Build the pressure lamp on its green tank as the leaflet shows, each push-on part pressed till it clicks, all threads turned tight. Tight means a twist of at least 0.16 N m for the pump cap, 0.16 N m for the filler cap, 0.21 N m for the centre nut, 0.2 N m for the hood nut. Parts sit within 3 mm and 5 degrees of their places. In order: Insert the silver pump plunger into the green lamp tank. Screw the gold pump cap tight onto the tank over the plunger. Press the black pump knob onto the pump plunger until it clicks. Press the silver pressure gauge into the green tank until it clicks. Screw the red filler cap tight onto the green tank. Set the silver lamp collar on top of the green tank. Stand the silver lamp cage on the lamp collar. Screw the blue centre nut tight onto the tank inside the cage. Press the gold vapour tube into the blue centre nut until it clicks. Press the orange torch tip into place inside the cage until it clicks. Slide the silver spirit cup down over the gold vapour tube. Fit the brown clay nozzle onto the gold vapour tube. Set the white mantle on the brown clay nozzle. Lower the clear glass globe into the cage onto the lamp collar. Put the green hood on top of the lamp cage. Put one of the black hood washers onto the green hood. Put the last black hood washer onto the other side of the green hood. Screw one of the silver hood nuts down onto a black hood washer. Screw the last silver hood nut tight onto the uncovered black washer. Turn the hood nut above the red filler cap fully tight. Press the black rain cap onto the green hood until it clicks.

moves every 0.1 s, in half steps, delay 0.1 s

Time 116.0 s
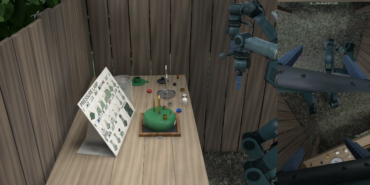C527 R627642658500600501472501404110e671601717 L614659582500600500529500596110e653611518

hold
R500494500 L500496500
R500482500e500482500 L500482500e500482500
R500466500e500464500 L500466500e500464500
R500454500e500454500 L500452500e500454500
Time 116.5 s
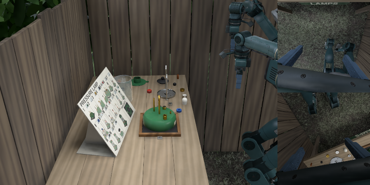C527 R627639658500600501472501404110e671599717 L614656582500600500529500596110e653609518

R500446500e500454497 L500446500e502454501
R500450500e500456497 L500450500e502456501
R500458500e500458500 L500458500e500458500
R500460500e500458500 L500460500e500458500
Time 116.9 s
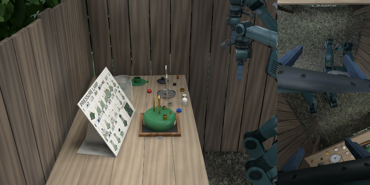C527 R627628658500600501472501404110e671590717 L614645582500600500529500596110e653599518

R500460500e500460500 L500460500e500458500
R500466500e499460502 L500466500e498462499
R500480500e499470504 L500480500e497472498
R500496500
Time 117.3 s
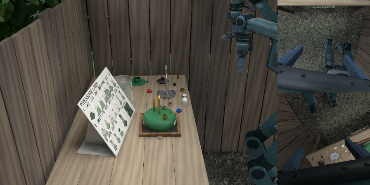C527 R627621658500600501472501404110e671581717 L614637582500600500529500596110e653590518

hold
hold
hold
hold
L500500500 B502500503
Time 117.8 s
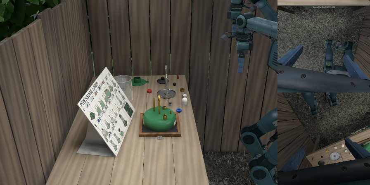C527 R627621658500600501472501404110e671579717 L614637582500600500529500596110e653589518

B508500511
B517500522
B526501533
B533501543
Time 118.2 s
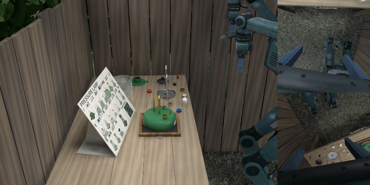C527 R619621654499600501477500403110e659579716 L611637578500600500523500597110e653589516

B540502552
B546502560
B551503567
B555503572
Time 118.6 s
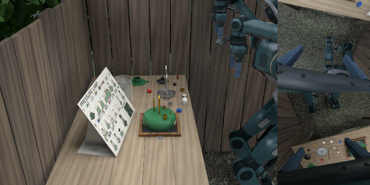C527 R599621644499600501492501400110e635579713 L603637567500600500509500600110e654589513

B559504576
B560504578
B561505580
B560504579
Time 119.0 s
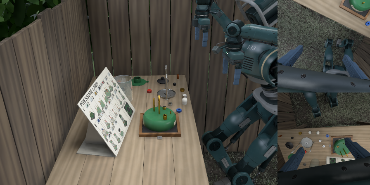C527 R569621620499600500518501402110e582579693 L592637547500600500482500598110e656589507

B558504577
B555504573
B551503567
B546503561
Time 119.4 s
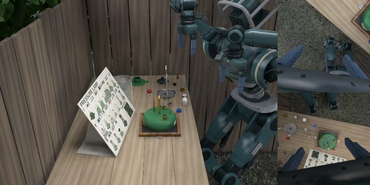C527 R552621597499600500537501407110e554579674 L589637529500600500463500593110e659589504

B539502552
B533501544
B526500534
B518500523
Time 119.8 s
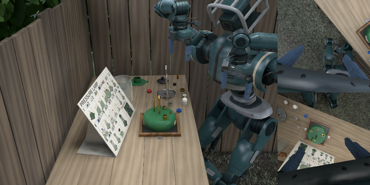C527 R542621577499600500551501414110e530579652 L589638516500600500450500586110e662589501

B509500512
hold
hold
hold
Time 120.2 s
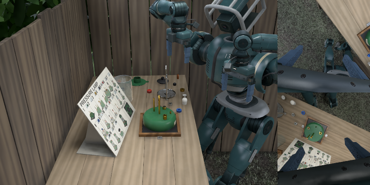C527 R540621572499600500554501416110e525579645 L589637513500600500447500585110e663589500

hold
hold
hold
R487502520500506500500
R470504543500514500460
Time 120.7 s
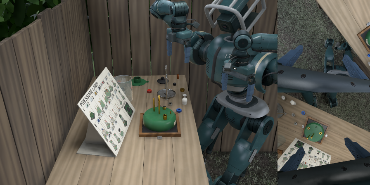C527 R540621573499600500553501415110e525579645 L589637513500600500447500585110e663589500

R453516565500522500460
R445530576500526500460e481522581
R441536581500526500460e484526586
R442536582500528500460e486532585
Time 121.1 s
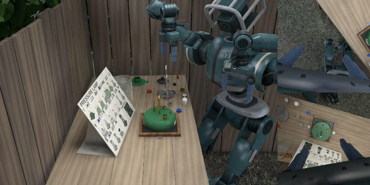C527 R529625587499600500538500408081e521583659 L589637513500600500447500585110e663589500

R442536582501528498460e488538581
R441536581501528498460e493542578
R439536579502528501500e497544573
R438536578502528501500e499546570
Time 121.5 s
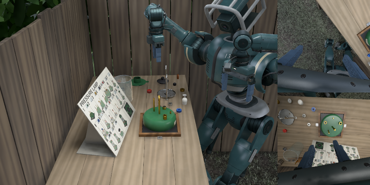C527 R516633604500600500518500402045e518591677 L589638513500600500447500585110e663589500

R435536576500526500500e503548565
R431536573500528500500e505548556
R428536571502528501500e505546549
R428536568502528501500e506542542
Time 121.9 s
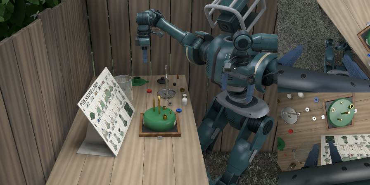C527 R502641621500600500497500400028e518601691 L589637513500600500447500585110e663589500

R426536564500528500500
R421536560500528500500
R418538558502528501500
R417538555502528501500
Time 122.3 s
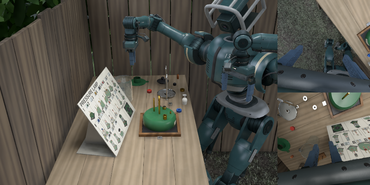C527 R485648634500600500476500403028e519610699 L589637513500600500447500585110e663589500

R414536553502528501500e494510498
R411536548500528500500
R410534545500528500500
R409534544500528503500
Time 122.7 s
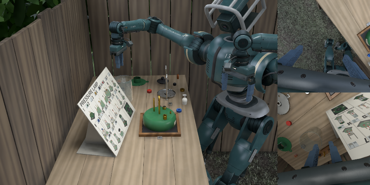C527 R466656645501600500456500410028e518614699 L589637513500600500447500585110e663589500

R407534542500528503500
R407536542500526503500
R411540540500526503500
R416544537500524503500
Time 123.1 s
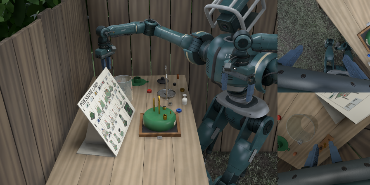C527 R446664655500600500439500421028e513615693 L589637513500600500447500585110e663589500

R434550527502520501500
R451556518502514501500
R470556510499508502500
R484554505499504502500
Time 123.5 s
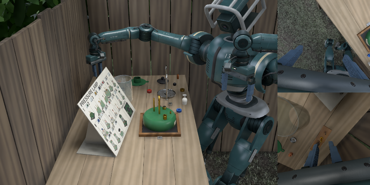C527 R433677661501600501429501430028e506621681 L589637513500600500447500585110e663589500

R492554501
R496556499
R498556499
R500556500
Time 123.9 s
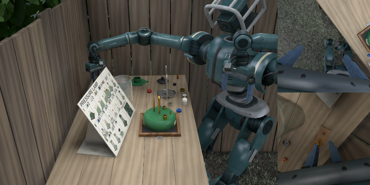C527 R432688661500600500428501431028e505625680 L589637513500600500447500585110e663589500

R500554500
R500550500
R501530498
hold
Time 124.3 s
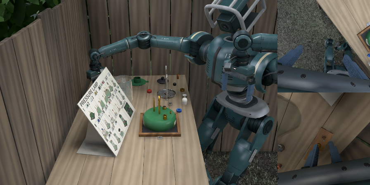C527 R432699661500600500428501430028e504630680 L589637513500600500447500585110e663589500

hold
hold
R500524497
R500546493500500500487
R501548496
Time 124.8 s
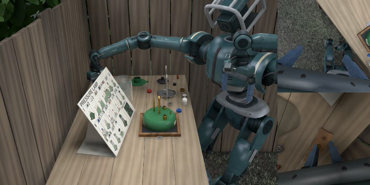C527 R432701661500600500428500430028e504631679 L589637513500600500447500585110e663589500

R500534500
R500518500
hold
hold
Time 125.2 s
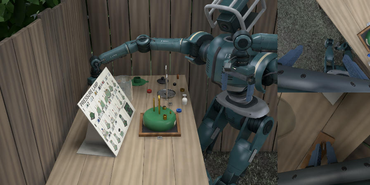C527 R433709660500600500428500430015e503635678 L589637513500600500447500585110e663589500

R500500500500500500485
hold
hold
hold
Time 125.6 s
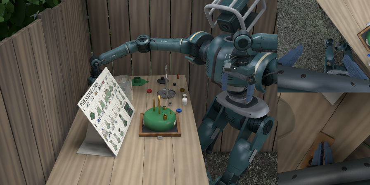C527 R432709660500600500428500430005e503635678 L589637513500600500447500585110e663589500

hold
hold
R500466500
R500432500
R500406500
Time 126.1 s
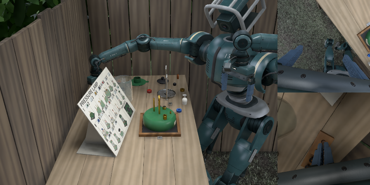C527 R432704660500600500428500430004e503634678 L589637513500600500447500585110e663589500

R500396500
R501390498
R505392496
R514392488e510448500
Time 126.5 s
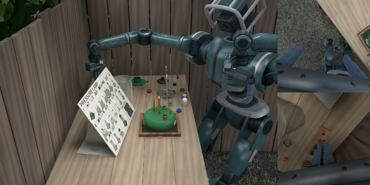C527 R432682660500600500428500431004e505625681 L589637513500600500447500585110e663589500

R524400478500498500500
R539410462
R553426450500496497500
R563440440500496497500
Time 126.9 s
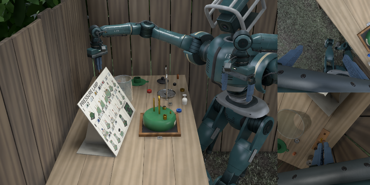C527 R441659653500600500429500429004e509613684 L589637513500600500447500585110e663589500

R569448432500496500500
R573454430500496500500
R573456430498494499500
R572460429500494497500e509472494
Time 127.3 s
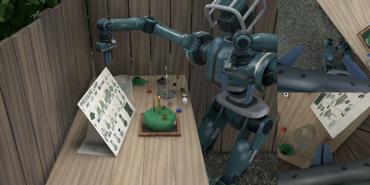C527 R454650640499600501431500427004e512610687 L589637513500600500447500585110e663589500

R574466426500496497500
R578472424498496499500
R577482426498494499500
R577490426500494500500
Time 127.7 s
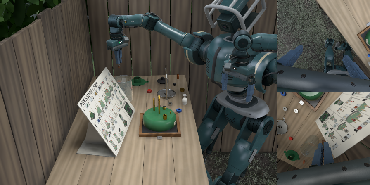C527 R471643624499600500434500425004e513605685 L589637513500600500447500585110e663589500

R578500424500496500500e499478474
R578510424498496499500e499478469
R577520426500494497500e495482464
R576532427e493486460
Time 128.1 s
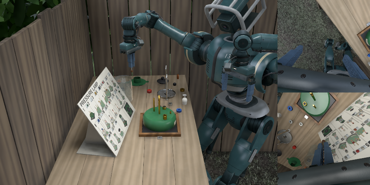C527 R488643608499600500437500423004e513600680 L589637513500600500447500585110e663589500

R575538429498496499500
R573544430498494499500
R569546432500494500500
R569548432500496500500e493490437
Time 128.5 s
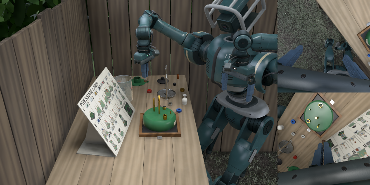C527 R505652593500600500440500420004e511598670 L589637513500600500447500585110e663589500

R571548431498496499500e497490432
R568552434498496499500
R561560441500496500500
R546580457
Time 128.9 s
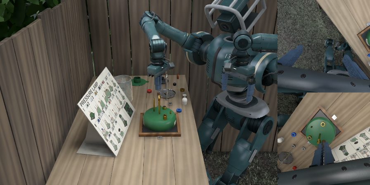C527 R520663579500600501442501418004e510596655 L589637513500600500447500585110e663589500

R527594475
R510588490e487530470
R501570498e491522483
R500540500499498502500
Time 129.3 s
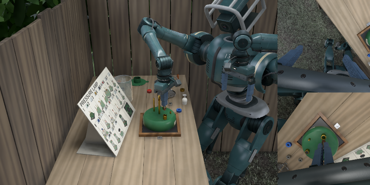C527 R525683574500600500443500418004e508603643 L589637513500600500447500585110e663589500

R500514500
R499500502500500500500
hold
hold
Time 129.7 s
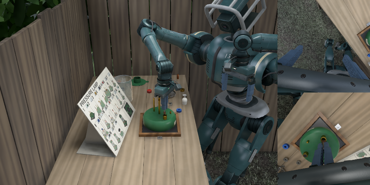C527 R525685574500600500444500417004e507604643 L589637513500600500447500585110e663589500

R500504500498500499500
R501506498
R502510501498500499500
R502510501
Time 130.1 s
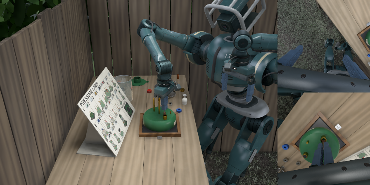C527 R525686574501600499444500417004e507604643 L589637513500600500447500585110e663589500

R500510500
R500510500
R500512500
R500512500
